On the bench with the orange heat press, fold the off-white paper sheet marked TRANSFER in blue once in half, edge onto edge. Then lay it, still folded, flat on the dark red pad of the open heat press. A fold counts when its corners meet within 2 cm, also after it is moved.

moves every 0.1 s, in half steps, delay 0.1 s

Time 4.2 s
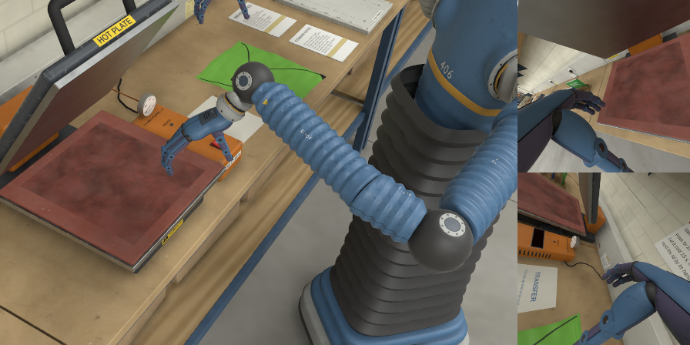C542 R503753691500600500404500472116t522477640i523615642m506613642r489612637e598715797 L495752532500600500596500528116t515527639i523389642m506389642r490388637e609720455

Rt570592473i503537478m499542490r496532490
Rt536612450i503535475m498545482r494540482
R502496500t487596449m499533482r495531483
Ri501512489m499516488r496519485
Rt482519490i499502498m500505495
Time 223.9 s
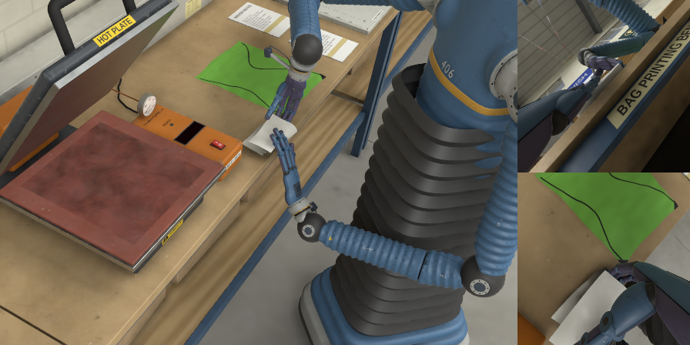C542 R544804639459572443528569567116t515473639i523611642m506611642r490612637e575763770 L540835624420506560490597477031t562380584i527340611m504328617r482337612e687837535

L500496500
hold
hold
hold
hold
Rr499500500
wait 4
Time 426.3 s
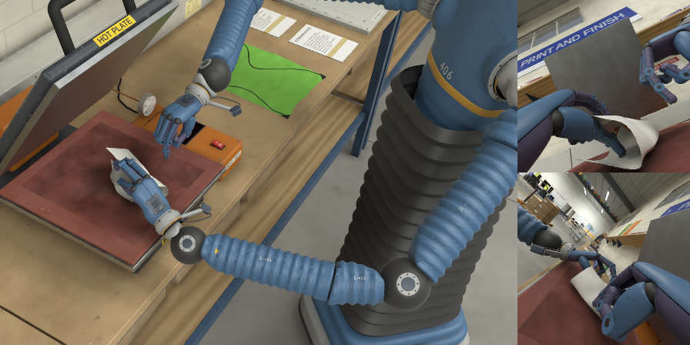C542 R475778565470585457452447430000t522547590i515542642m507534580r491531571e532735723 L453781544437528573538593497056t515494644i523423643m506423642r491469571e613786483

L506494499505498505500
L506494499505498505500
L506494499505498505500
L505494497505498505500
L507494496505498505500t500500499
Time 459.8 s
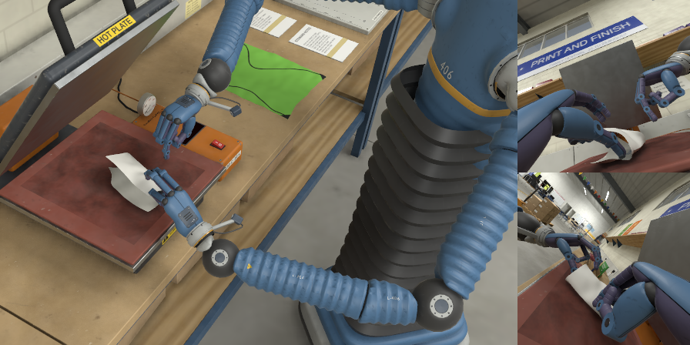C542 R475778565470585457452447430000t522547590i515542642m507534580r491531571e532735723 L472779537439524576539592502057t514495644i523423643m506423642r491469571e630790473

L521488473
L524488466
L524490460
L519492445504498497500
L512492428507498496500
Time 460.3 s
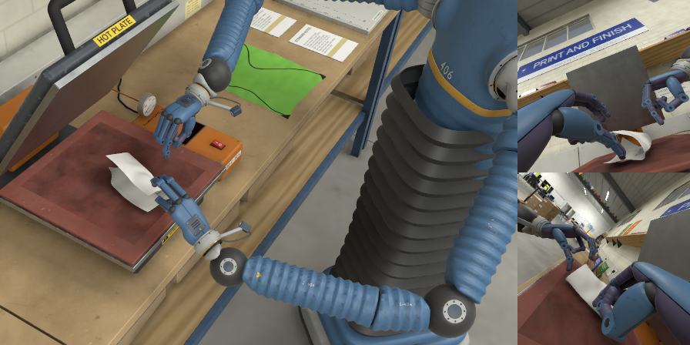C542 R475778565470585457452447430000t522547590i515542642m507534580r491531571e532735723 L477777528439524575539592502057t514495644i523423643m506423642r491469571e635788468

L505490417507496496500
L504490411507496496500
L504490411509496496500
L503492418509496496500
L502492449505496497500
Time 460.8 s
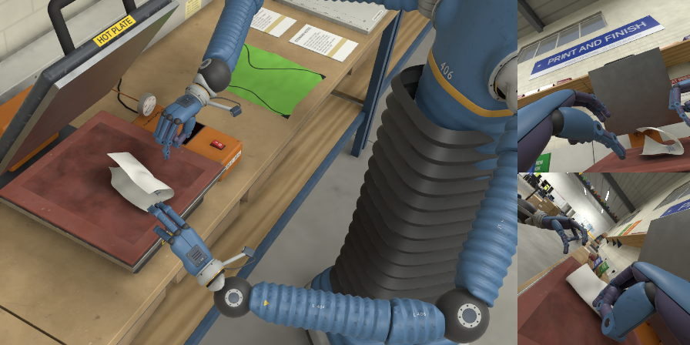C542 R475778564470585457452447430000t522547590i515542642m507534580r491531571e532735723 L478776503437520575543590512057t514495644i523423643m506423642r491469571e640782462

hold
L500496502
hold
L500496510500500498500
L495498546502502491500
L491502584503504487500
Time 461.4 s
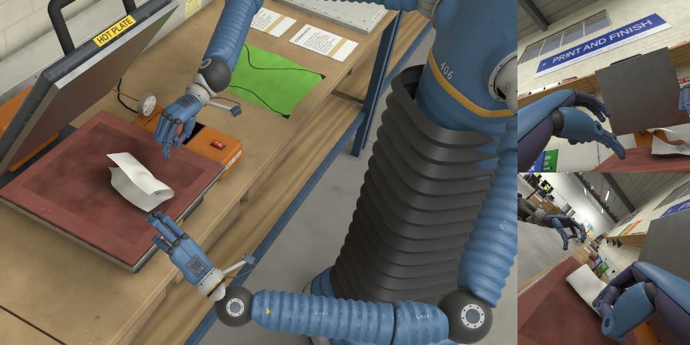C542 R475778564470585457452447430000t522547590i515542642m507534580r491531571e532735723 L477775501437520575544589513057t514495644i523423643m506423642r491469571e641782461

L486502599503504485500
L485502593503504487500
L482502571502502491500
L482506553
L482504541
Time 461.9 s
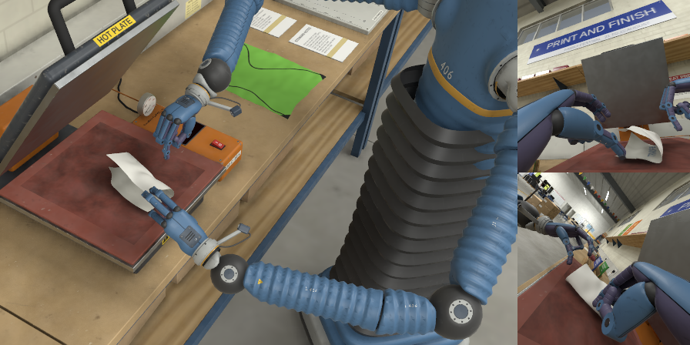C542 R475778565470585457452447430000t522547590i515542642m507534580r491531571e532735723 L474777523442525577554583514057t514495644i523423643m506423642r491469571e636783464

L483504534
L486504523
L493504514
L499504506
L503504504
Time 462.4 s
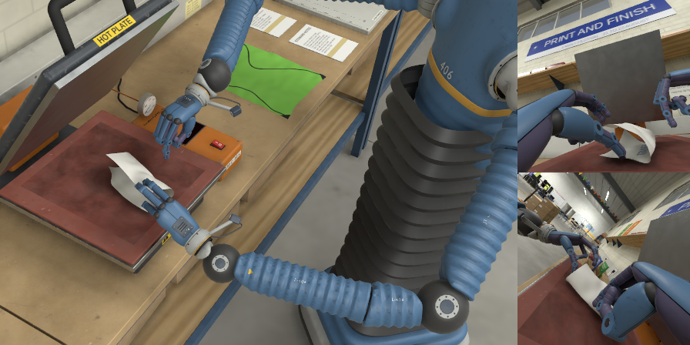C542 R475778565470585457452447430000t522547590i515542642m507534580r491531571e532735723 L469780530442525577554583514057t514495644i523423643m506423642r491469571e631786469

L502502502
hold
hold
L502498502
L502500502
L502500502
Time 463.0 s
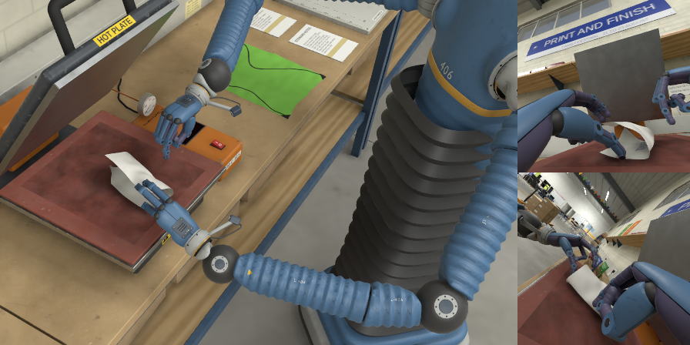C542 R475778565470585457452447430000t522547590i515542642m507534580r491531571e532735723 L470781531442525577554583514057t514495644i523423643m506423642r491469571e631786470

L502500502
hold
L502498502
Lt500501499
hold
R504496501 Lt500502499
R523490503509504492500 L502492502
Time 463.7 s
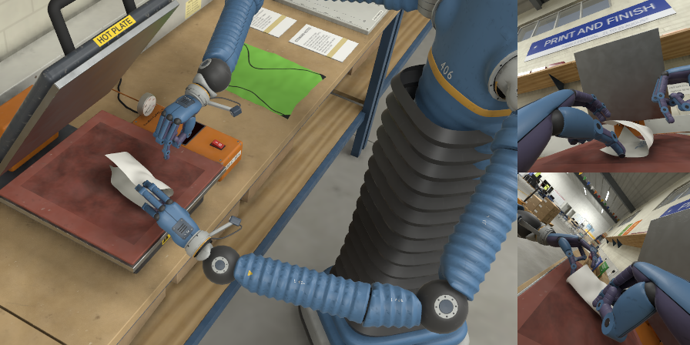C542 R475778565470585457452447430000t522547590i515542642m507534580r491531571e532735723 L470782530442525577554583514055t515493644i523423643m506423642r491469571e631786470

R544486507519508484500 L502486502t500503499
R555482509524510479500 L502482502
R555486509526510478500 L503484504t500501500
R553486509528510478500 L502488512
R553486509528510478500 L502492518
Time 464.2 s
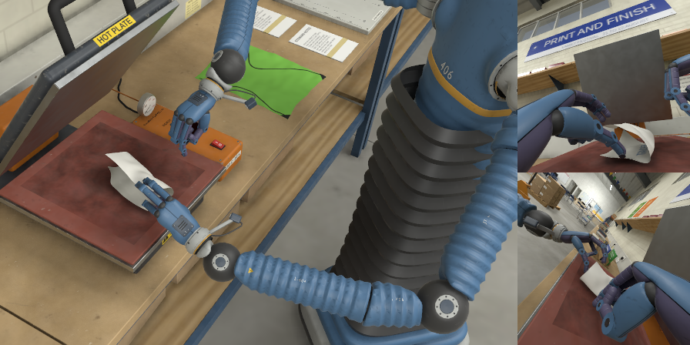C542 R487777567482595475439469427000t522547590i515542642m507534580r491531571e529723721 L470779531442525577554583514056t515494644i523423643m506423642r491469571e631785469

R553484509526510478500 L502496520
R555486509526508478500 L504500518
R553486509526508478500 L502502512
R553488509526510478500 L503504505
R553488509526510478500e491464457 L502504502e495500505
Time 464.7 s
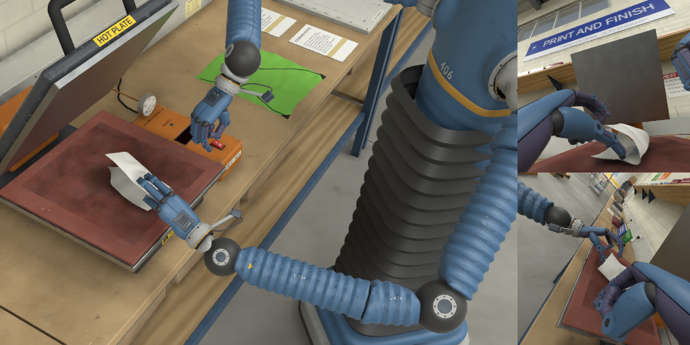C542 R501774570500600499430499429000t522547590i515542642m507534580r491531571e526710713 L470780535442525577554583514057t515494644i523423643m506423642r491469571e631787470

R549488508524508479500e491468459 L502504502e494508511
R532490506516506487500
hold
L500496502
hold
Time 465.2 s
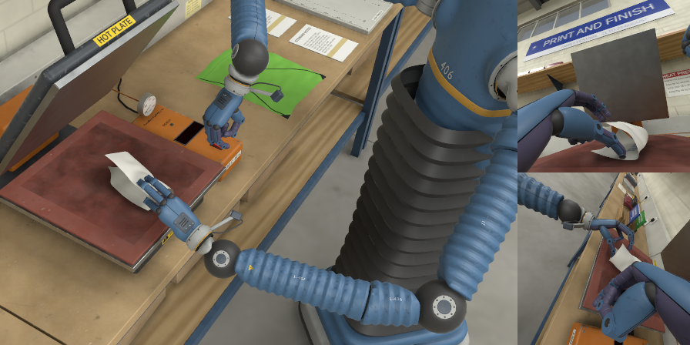C542 R510773572513598512427517434000t522547590i515542642m507534580r491531571e525703705 L470781535442525577554583514057t515494644i523423643m506423642r491469571e631788472

hold
hold
Ri500502501
Rt509507506i499514504m500499510r500500502 L502496502
Rt525528510i495562503m498514543r499500524
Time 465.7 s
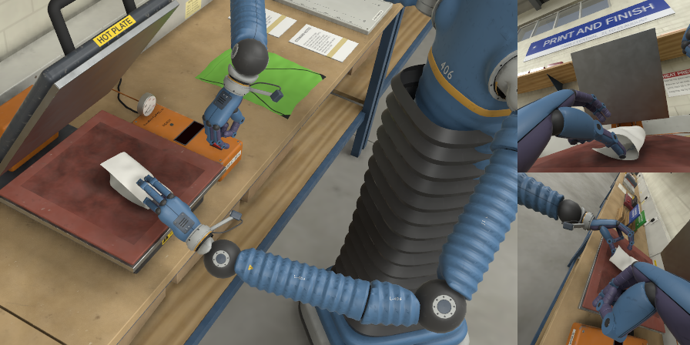C542 R510773572513598512427517434000t524548592i515545643m507534582r491531571e525703705 L470781534442525577554583514057t515494644i523423643m506423642r491469571e631788471

Rt536545507i502595486m495570565r496536564
Rt532554495i509593470m496626534r492602558
Rt515548483i508556470m498622492r491627517
Ri510522483m502571469r495591482
Rt496513491i507510490
